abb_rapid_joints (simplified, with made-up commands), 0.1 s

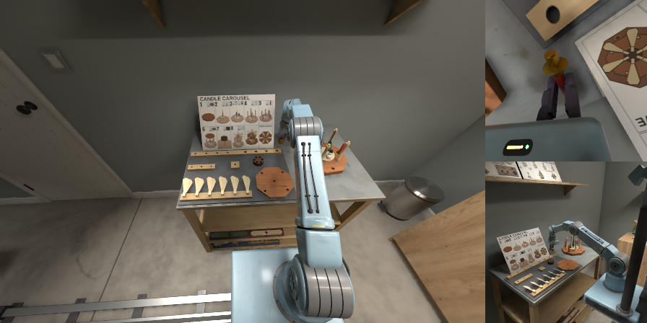R joints 5 63 -9 50 -7 81 -19, 748 -73 62, 2 13 -99, 32 94 13, 12. Torso joints 494. Base. Camera 19 181 661, 68 -3 -73, -5 -100 0
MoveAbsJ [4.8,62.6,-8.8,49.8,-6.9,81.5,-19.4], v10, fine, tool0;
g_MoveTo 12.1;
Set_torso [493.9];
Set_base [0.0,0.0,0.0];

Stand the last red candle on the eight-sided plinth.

MoveAbsJ [0.8,55.5,-13.0,63.9,-1.5,73.1,-10.5], v600, fine, tool0;
g_MoveTo 0.0;
Set_base [0.0,-0.1,0.0];
